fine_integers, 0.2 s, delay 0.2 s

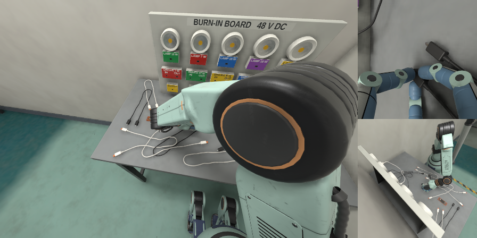R 451 196 813, 54 -54 -64, -44 47 -77, 10, tips 0 -12 144, 12 3 144, -13 4 144. Base. Head 10 54. Camera 73 223 1324, 59 10 -80, 17 -99 0
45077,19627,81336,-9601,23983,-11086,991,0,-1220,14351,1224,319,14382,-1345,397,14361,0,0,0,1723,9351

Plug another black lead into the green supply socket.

45180,19556,81556,-9601,23983,-11089,0,0,-876,14135,97,69,13865,-260,146,13850,19,-5,1,1723,9351
